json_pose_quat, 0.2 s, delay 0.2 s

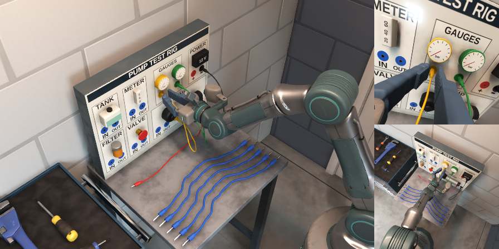R 754 145 1131, 99 5 -11, 5 -100 2, 16. Base. Camera -78 804 2057, 53 -47 -71, -67 -75 0
{"arm": {"position": [0.754, 0.145, 1.131], "rotation": [0.010, -0.745, -0.025, -0.667], "gripper": 0.016}, "base": [0.000, 0.000, 0.000]}

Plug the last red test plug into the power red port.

{"arm": {"position": [0.706, 0.151, 1.145], "rotation": [-0.058, -0.801, -0.068, -0.593], "gripper": 0.026}}
